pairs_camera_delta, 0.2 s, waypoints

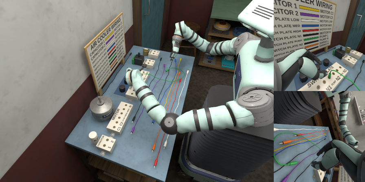R 238 -232 1144, -31 62 72, -8 73 -68, 12, tips 13 22 104, 13 57 105, 5 36 62. L -7 -111 1011, 45 4 89, 80 43 -42, 12, tips 13 -22 104, 13 -57 105, 5 -37 63. Base. Camera 1581, -2 -68 -74

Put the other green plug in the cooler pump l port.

R: position x=-22 y=+19 z=+20 rotation rx=+0.1 ry=-4.7 rz=-2.8 grip=-1 thumb thumb_x=+0 thumb_y=+0 thumb_z=+0 index index_x=+0 index_y=+0 index_z=+0 middle middle_x=+0 middle_y=+0 middle_z=+0 | L: position x=+0 y=+1 z=+1 rotation rx=+0.0 ry=+0.1 rz=+0.0 grip=-1 thumb thumb_x=+0 thumb_y=+1 thumb_z=+0 index index_x=+0 index_y=+0 index_z=+0 middle middle_x=+0 middle_y=+0 middle_z=+0 | base forward=+0 left=+0 turn_left=+0.0
